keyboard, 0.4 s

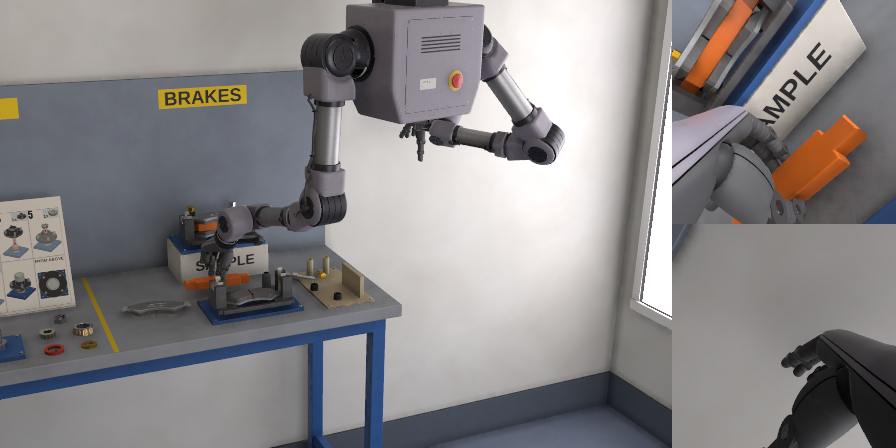R 243 605 2662, -17 90 40, -36 -43 82, 96, tips 15 -12 123, 26 105 124, 5 106 125, -16 106 122, -40 102 103. L -317 892 2254, -19 98 -8, 35 -1 -94, 32, tips 15 -23 124, 23 -70 125, 5 -70 125, -12 -41 57, -27 -38 53. Base. Camera 1783, 0 31 95, 100 -1 0

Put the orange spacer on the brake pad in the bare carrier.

L> d45 r61 s47 q1 l1 x14 ring 0 -1 -2 little 0 -1 -2
